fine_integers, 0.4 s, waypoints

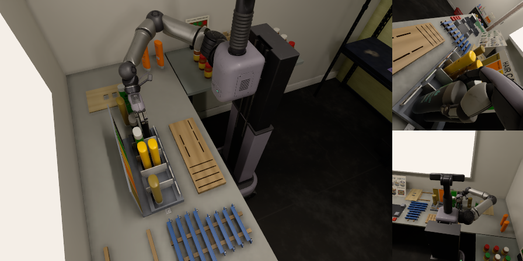R 445 -41 155, 0 1 -100, 5 100 1, 45, tips 12 10 104, 20 68 106, 6 68 105, -8 36 47. Base. Camera 495 666 955, -24 -55 -80, -93 37 1
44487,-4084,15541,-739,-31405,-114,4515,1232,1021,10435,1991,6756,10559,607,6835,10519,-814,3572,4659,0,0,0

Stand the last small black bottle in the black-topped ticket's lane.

44508,-4076,15158,-858,-31472,-79,3011,1628,4021,9735,1822,5279,10342,509,5335,10218,-812,3575,4652,-3,-1,0
